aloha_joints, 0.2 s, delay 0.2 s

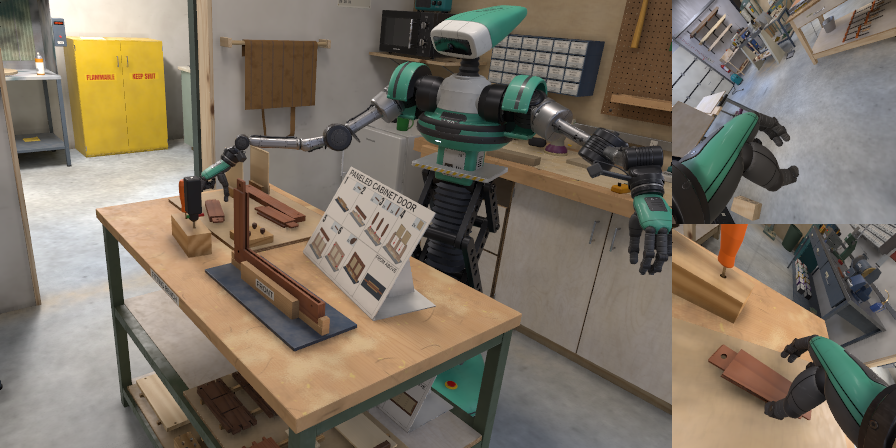R joints 45 27 38 42 -2 -54 -13, 540 -643 67, 0 -1 -100, 83 -56 0, 74, tips 15 2 125, 23 92 126, 6 91 125, -10 40 66, -21 39 60. L joints 58 63 -34 54 50 -62 16, 555 663 262, 5 7 -100, -83 -55 -8, 40, tips 15 -19 124, 23 -75 125, 6 -74 125, -10 -40 66, -22 -39 60. Torso joints 378. Base. Camera 1732 749 700, -76 -54 -37, -60 80 6
[1.018, 1.101, -0.588, 0.947, 0.872, -1.084, 0.281, 0.42, 0.015, -0.019, 0.124, 0.023, -0.075, 0.125, 0.006, -0.074, 0.125, -0.010, -0.040, 0.066, -0.022, -0.039, 0.060, 0.784, 0.466, 0.661, 0.730, -0.041, -0.949, -0.223, 0.77, 0.015, 0.002, 0.125, 0.023, 0.092, 0.126, 0.006, 0.091, 0.125, -0.010, 0.040, 0.066, -0.021, 0.039, 0.060, 0.378, 0.000, 0.000, 0.000]

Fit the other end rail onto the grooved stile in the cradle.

[1.019, 1.101, -0.588, 0.947, 0.871, -1.085, 0.282, 0.42, 0.015, -0.019, 0.124, 0.023, -0.075, 0.125, 0.006, -0.074, 0.125, -0.010, -0.040, 0.065, -0.020, -0.039, 0.060, 0.789, 0.473, 0.660, 0.694, -0.042, -0.921, -0.217, 0.77, 0.015, 0.003, 0.125, 0.023, 0.092, 0.126, 0.006, 0.092, 0.126, -0.010, 0.040, 0.066, -0.021, 0.039, 0.060, 0.378, 0.000, 0.000, 0.000]
